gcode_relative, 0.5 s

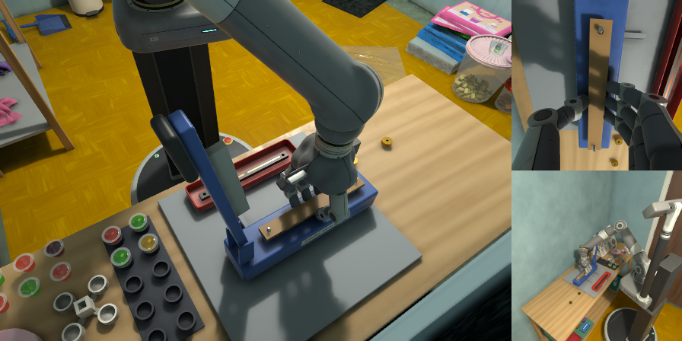R 579 207 102, -1 -1 -100, -96 -27 1, 25, tips 0 -25 175, 30 23 178, 0 24 178, -30 24 177. Base. Camera 893 -7 686, -58 17 -80, 28 96 0

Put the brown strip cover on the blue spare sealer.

G91 G1 X0.0 Y0.0 Z0.0 A0.0 B0.0 C0.0 S33.5
M100 (thumb) 0.0 -17.0 4.3
M100 (index) 0.0 11.6 2.2
M100 (middle) 0.0 9.6 1.4
M100 (ring) 0.0 10.7 2.1
